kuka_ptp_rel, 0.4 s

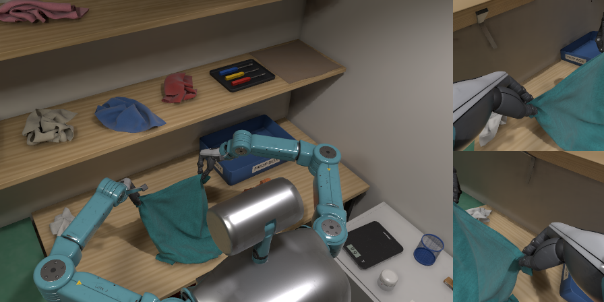R joints 101 46 -88 98 80 -54 55, 568 -132 265, -6 37 -93, 99 15 0, 0, tips 15 39 125, 22 50 126, 8 50 125. L joints 101 44 -88 97 79 -55 56, 569 119 265, -6 -37 -93, -99 16 0, 0, tips 14 -40 125, 21 -52 126, 3 -49 127. Torso joints 337. Base. Camera -373 408 1311, 63 -43 -65, -54 -84 4

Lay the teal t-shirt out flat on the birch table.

R: PTP_REL {A1 -0.67, A2 -0.57, A3 -2.78, A4 -3.56, A5 0.45, A6 2.71, A7 -3.11}
L: PTP_REL {A1 -1.83, A2 -3.47, A3 -1.20, A4 -3.05, A5 -3.51, A6 1.31, A7 1.34}
